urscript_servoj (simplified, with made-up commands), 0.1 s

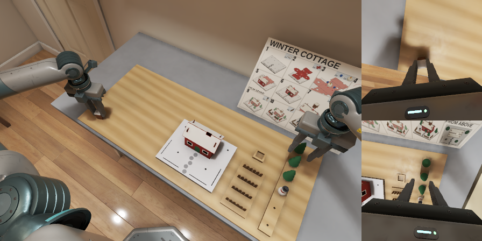R joints 97 26 -95 86 -85 88 -129, 674 -121 120, 1 0 -100, 15 -99 0, 50. L joints 104 102 -108 123 85 -88 52, 346 573 44, 0 0 -100, 51 -86 0, 28. Torso joints 629. Base. Camera 212 -34 759, 39 38 -84, 67 -74 -2
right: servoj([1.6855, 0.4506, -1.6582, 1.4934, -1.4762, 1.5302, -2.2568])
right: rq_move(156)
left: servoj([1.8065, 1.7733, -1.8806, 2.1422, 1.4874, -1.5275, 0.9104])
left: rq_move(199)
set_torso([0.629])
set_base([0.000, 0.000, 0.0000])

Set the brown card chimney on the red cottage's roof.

right: servoj([1.6805, 0.4537, -1.6616, 1.4699, -1.4769, 1.5337, -2.2808])
left: rq_move(210)
